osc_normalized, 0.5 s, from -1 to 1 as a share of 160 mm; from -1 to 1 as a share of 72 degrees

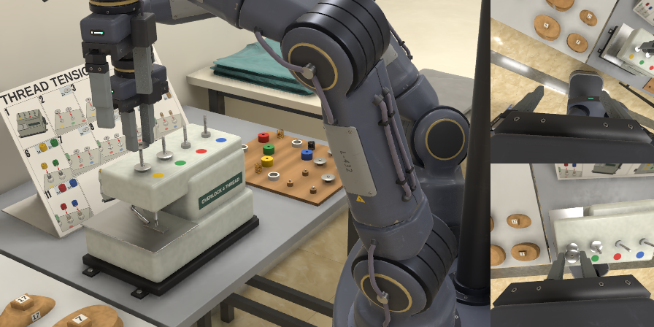R 534 -43 248, 1 0 -100, -35 -94 0, 29. L 424 223 430, 0 0 -100, 0 -100 0, 110. Base. Camera -12 1118 808, 27 -86 -43, -96 -28 -3

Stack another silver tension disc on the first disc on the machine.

[0.002, -0.003, -0.078, 0.000, 0.000, 0.000, 0.62, 0.000, 0.000, 0.000, 0.000, 0.000, 0.000, -1.00, 0.000, 0.000, 0.000]
